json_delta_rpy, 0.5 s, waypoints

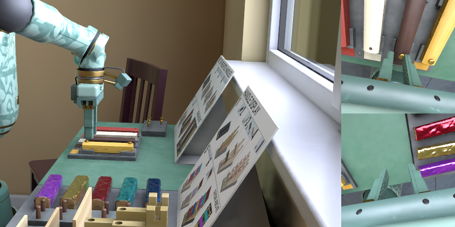R 338 -328 127, 0 0 -100, -23 -97 0, 39. L 359 -42 63, 1 0 -100, -23 -97 0, 19. Camera 235 -1672 460, 21 95 -21, 98 -21 4

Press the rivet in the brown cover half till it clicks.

{"right": {"position": {"x": 0.0, "y": 0.1, "z": 0.0}}, "left": {"position": {"x": 0.9, "y": 6.8, "z": -17.1}, "rotation": {"roll": 0.1, "pitch": 0.1, "yaw": 0.1}}}
